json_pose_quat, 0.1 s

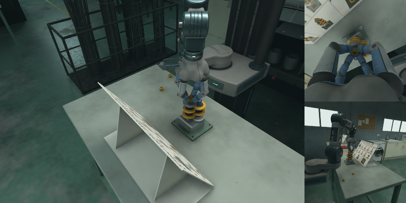R 464 197 1025, 0 0 -100, -98 -19 0, 24, tips 0 -22 158, 21 0 157, 0 21 157, -22 0 158. Base. Camera 894 598 1503, -41 -64 -65, -80 59 -6
{"arm": {"position": [0.464, 0.197, 1.025], "rotation": [0.000, 0.771, -0.637, -0.001], "gripper": 0.024, "thumb": [0.000, -0.022, 0.158], "index": [0.021, 0.000, 0.157], "middle": [0.000, 0.021, 0.157], "ring": [-0.022, 0.000, 0.158]}, "base": [0.000, 0.000, 0.000]}

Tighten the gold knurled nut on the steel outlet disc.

{"arm": {"rotation": [-0.001, 0.775, -0.632, 0.000], "middle": [0.000, 0.022, 0.157]}}
